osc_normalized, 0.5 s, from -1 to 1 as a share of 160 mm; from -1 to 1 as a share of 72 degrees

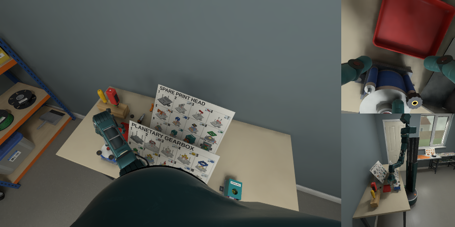R 534 198 96, 0 -12 -99, -70 -71 9, 79, tips 0 -48 152, 41 24 152, -42 24 152. Base. Camera 102 -14 861, 55 -13 -83, -23 -97 0

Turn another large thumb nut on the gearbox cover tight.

[-0.132, -0.114, -0.003, 0.000, 0.000, 0.000, -0.07, 0.000, 0.000, 0.000, 0.000, 0.000, 0.000, 0.000, 0.000, 0.000, 0.000, 0.000, 0.000]
